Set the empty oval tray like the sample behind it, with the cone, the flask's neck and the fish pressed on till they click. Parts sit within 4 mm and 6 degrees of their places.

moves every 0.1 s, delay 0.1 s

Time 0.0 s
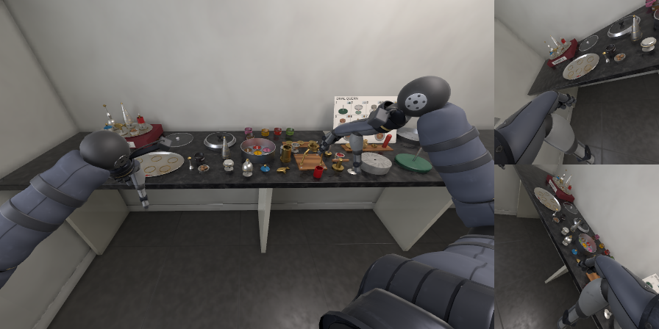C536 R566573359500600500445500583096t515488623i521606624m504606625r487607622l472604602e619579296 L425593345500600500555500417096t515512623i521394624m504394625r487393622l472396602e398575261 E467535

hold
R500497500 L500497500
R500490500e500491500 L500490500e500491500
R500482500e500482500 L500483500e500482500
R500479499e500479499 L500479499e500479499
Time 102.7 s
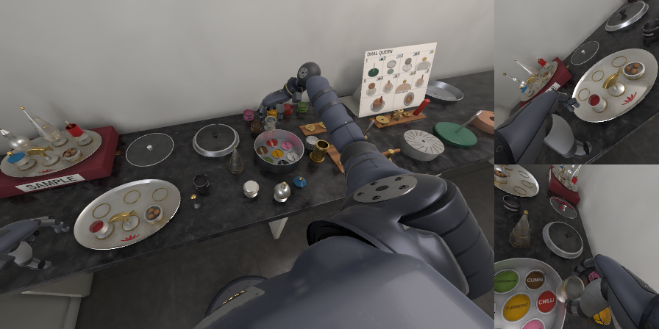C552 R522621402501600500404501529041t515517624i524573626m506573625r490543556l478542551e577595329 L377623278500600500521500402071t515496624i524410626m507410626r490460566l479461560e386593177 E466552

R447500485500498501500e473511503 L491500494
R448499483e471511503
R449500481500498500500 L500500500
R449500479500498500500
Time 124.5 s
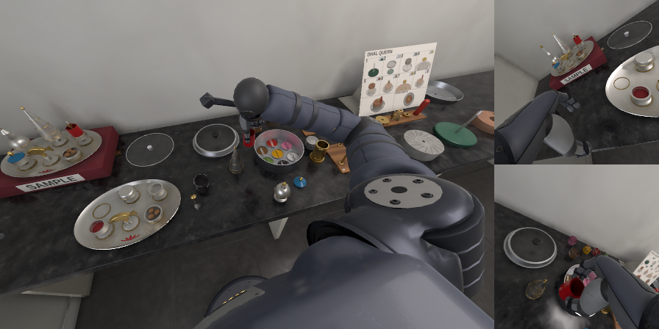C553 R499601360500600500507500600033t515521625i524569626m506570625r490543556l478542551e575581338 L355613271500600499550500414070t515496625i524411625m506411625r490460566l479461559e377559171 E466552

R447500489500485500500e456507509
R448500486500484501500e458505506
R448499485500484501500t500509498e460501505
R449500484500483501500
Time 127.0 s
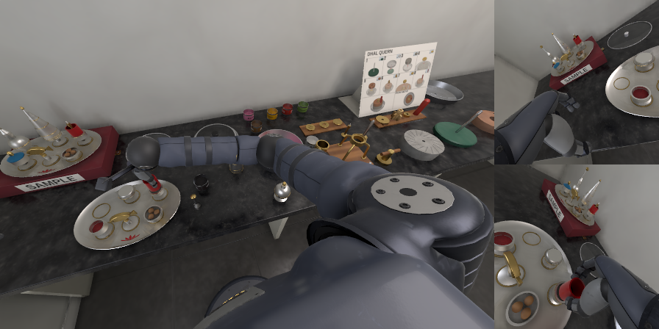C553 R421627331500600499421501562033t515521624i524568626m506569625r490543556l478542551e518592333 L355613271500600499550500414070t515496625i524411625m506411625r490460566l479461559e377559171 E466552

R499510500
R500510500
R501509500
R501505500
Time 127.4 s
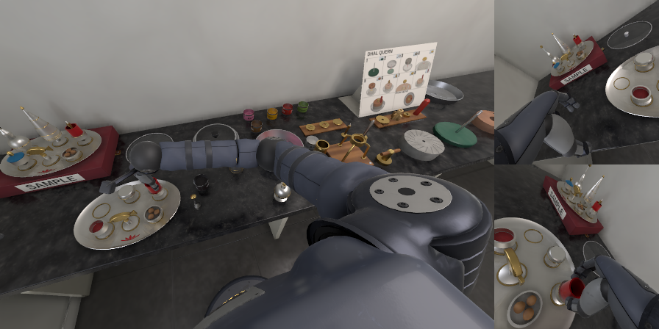C553 R420632330500600498421501561033t515521624i524568626m506569625r490543556l478542551e519595332 L355613271500600499550500414070t515496625i524411625m506411625r490460566l479461559e377559171 E466552

hold
R500500500
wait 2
R500500500t500507499i500497499m500497499
Rt500502500i500499500m500499500
Rt500499500i500501500m500501500
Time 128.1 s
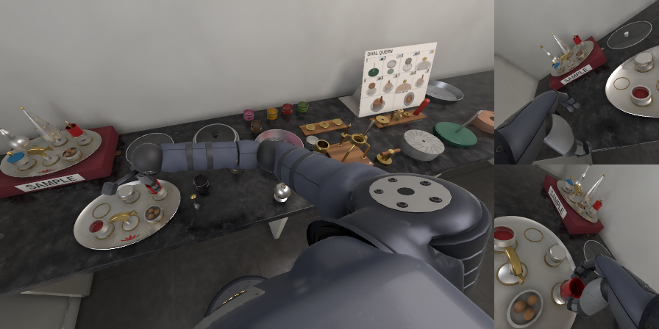C553 R420632330500600499421501562033t515521624i524569625m506570625r490543556l478542551e519595332 L355613271500600499550500414070t515496625i524411625m506411625r490460566l479461559e377559171 E466552

Rt500498500i500502500m500502500
Rt500497500i500503500m500503500
Rt500496500i500504500m500504500
Rt500493500i500511500m500509500r500499502l500499501
Rt500495500m500508500r500498506l501498505
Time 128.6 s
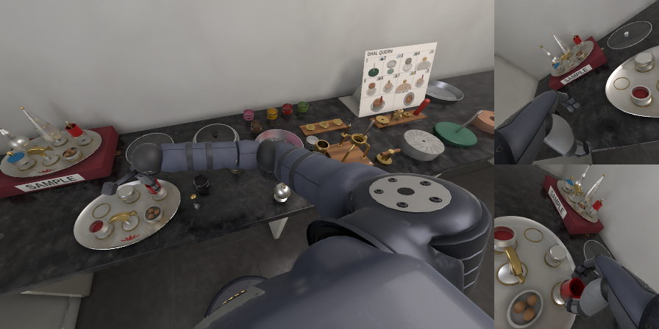C553 R420632330500600499421501562041t515517625i524572626m506573625r490543556l478542551e519595332 L355613271500600499550500414070t515496625i524411625m506411625r490460566l479461559e377559171 E466552

Rr500499505l500499504
Rl500499502
R501499501r500500502l500500502
R502491502r500500502
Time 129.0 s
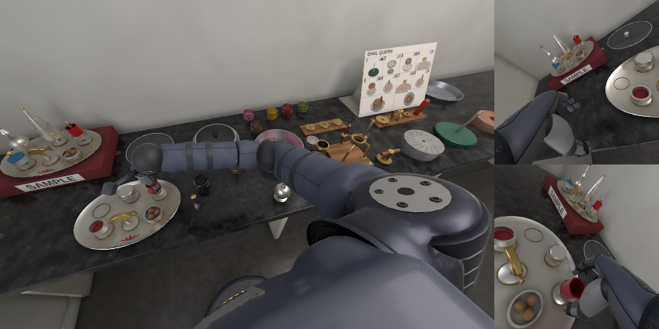C553 R420632330500600499421501562054t515512625i524581626m506581625r490542562l478540555e519595332 L355613271500600500550500414070t515496625i524411625m506411625r490460566l479461559e377559171 E466552

R505483506
R517484517500501500500r500500502l500500502
R529490528500502500500
R537495534500503500500e537493514
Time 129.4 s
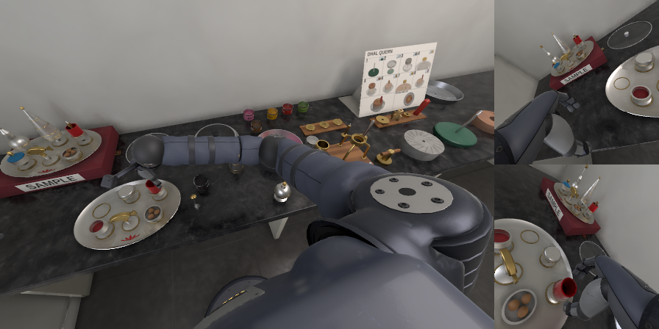C552 R425627336500600499422501562054t515512625i524582626m506581625r490541564l478540558e526593336 L355613271500600500550500414070t515496625i524411625m506411625r490460566l479461559e378559171 E466552

R539498536500503500500r500499501l501500501
R540499536500503500500 L501500500
R539500535500503500500r500499501
R539500535500503500500l500499501
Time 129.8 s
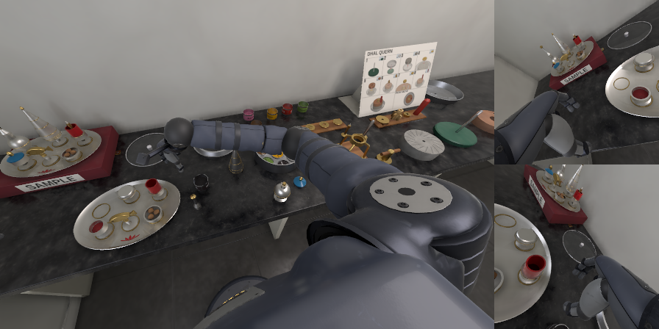C553 R439626349500600499424501565054t515512625i524582626m506581625r490541565l479540559e538591339 L355613271500600500550500414070t515496625i524411625m506411625r490460566l479461559e377559170 E466552

R540500535
R541500534500502500500e538489502
R542500533500503500500e537488500
R543500532500503500500e536488498
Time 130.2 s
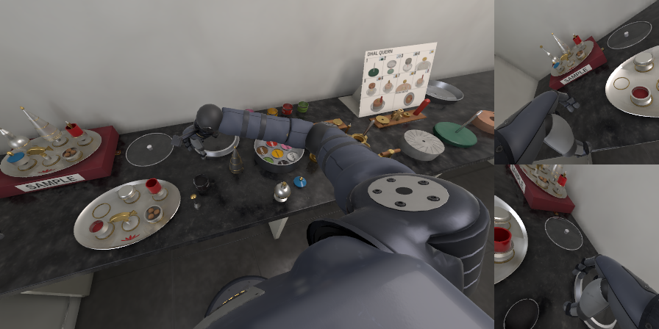C553 R457626364500600499427501568054t515512625i524582626m506581625r490540566l479539560e555587341 L355613271500600500550500414070t515496625i524411625m506411625r490460566l479461559e377559170 E466552

R543500530500503500500
R544500529500503499500
R545500528500503499500
R546500527500503500500
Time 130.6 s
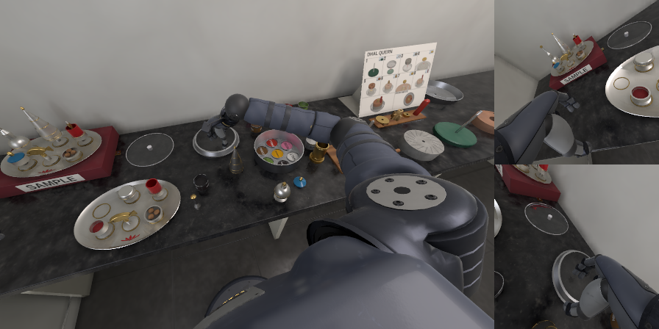C553 R475626378500600499430501571054t515512625i524582626m506581625r490540566l479539560e570583339 L355613271500600500550500414070t515496625i524411625m506411625r490460566l479461559e377559171 E466552

R547500525500503500500
R547500524500503500500
R547500523500503500500
R548500522500503500500
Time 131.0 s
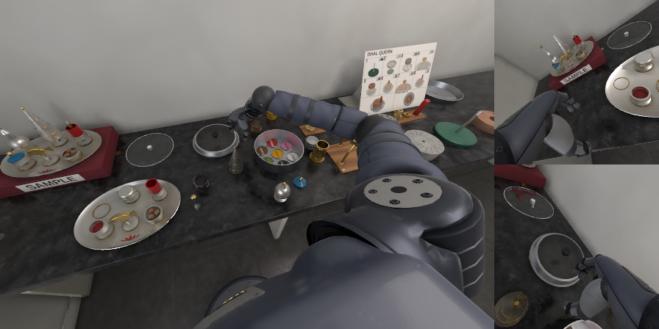C553 R495626389500600499433501574054t515512625i524582626m506581625r490540566l479539560e583578335 L355613271500600500550500414070t515496625i524411625m506411625r490460566l479461559e377559170 E466552

R549500521500503500500
R549499519501503500500
R550500517501503500500
R551500516500503500500
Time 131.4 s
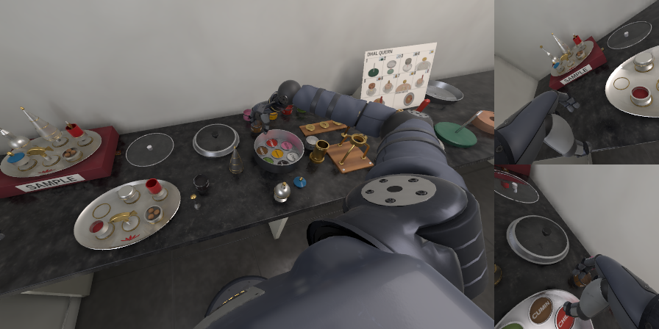C553 R516626398500600499436500577054t515512625i524582626m506581625r490540566l479539560e594571330 L355613271500600500550500414070t515496625i524411625m506411625r490460566l479461559e377559170 E466552

R551500515500503500500
R551500514500503500500
R551500512500503500500
R552500510500503500500
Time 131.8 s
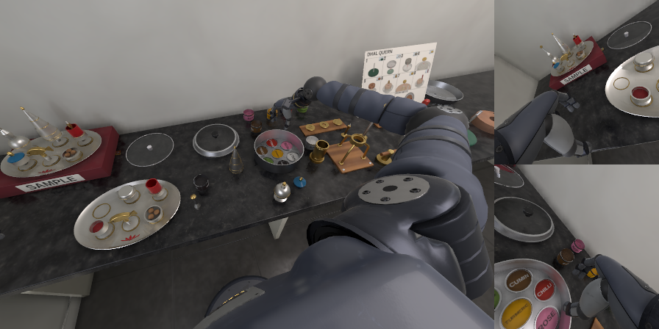C553 R538626405500600500440500580054t515512625i524582626m506581625r490540566l479539560e602565325 L355613271500600500550500414070t515496625i524411625m506411625r490460566l479461559e377559171 E466552

R552500509500503499500
R552500508500503499500
R552500507500502500500
R553500506500502500500
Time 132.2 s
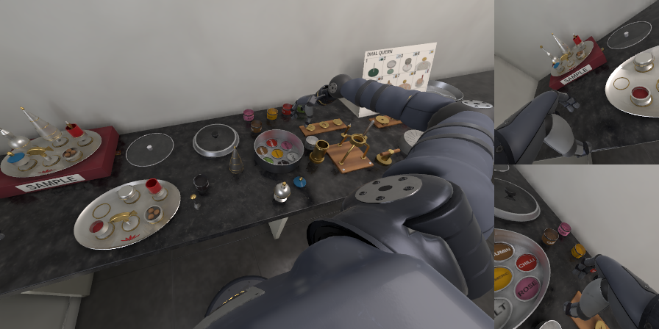C553 R560626410500600500443500582054t515512625i524582626m506581625r490540566l479539560e607559321 L355613271500600500550500414070t515496625i524411625m506411625r490460566l479461559e377559171 E466552

R553500504500503500500
R553500502500503500500
R553499501500503500500
R552500501500503500500
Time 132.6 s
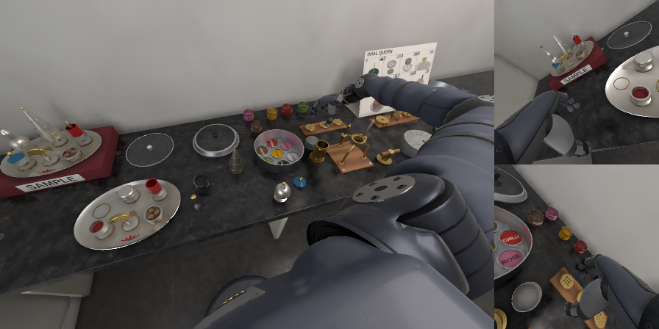C553 R586626412500600500447500585054t515512625i524582626m506581625r490540566l479539560e610554318 L355613271500600500550500414070t515496625i524411625m506411625r490460566l479461559e377559170 E466552

R552500501
R550501500500502499500
R546500500500502499500
R534500500500502500500
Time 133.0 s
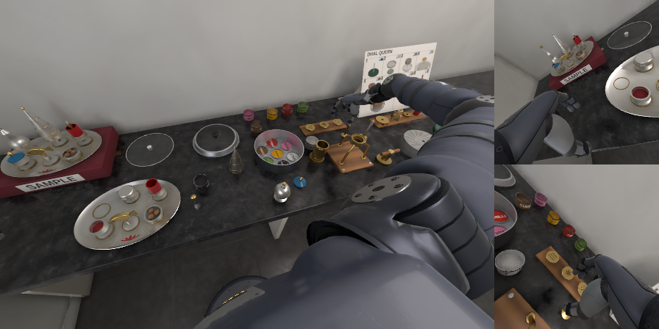C553 R606626413500600500450500586054t515512625i524582626m506581625r490540566l479539560e610556318 L355613271500600500550500414070t515496625i524411625m506411625r490460566l479461559e377559170 E466552

R521500500
R510500500
R504500500
R501500500
